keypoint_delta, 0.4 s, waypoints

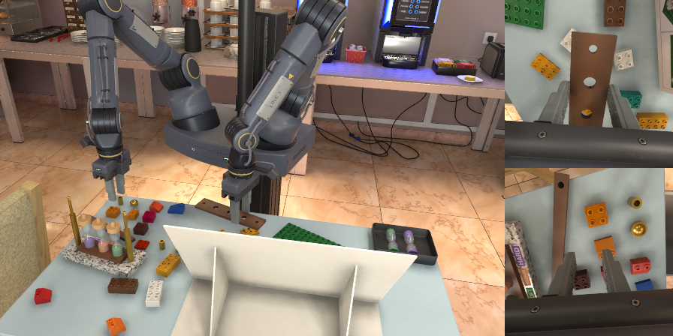R -372 646 1006, 0 100 -1, 34 1 94, 30. L -12 619 880, 0 100 0, -49 0 -87, 44. Base. Camera 742, 1 48 88, 100 -3 0

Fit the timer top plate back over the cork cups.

R478536580501500503500499503 L382469492506501508491501494 B500500500
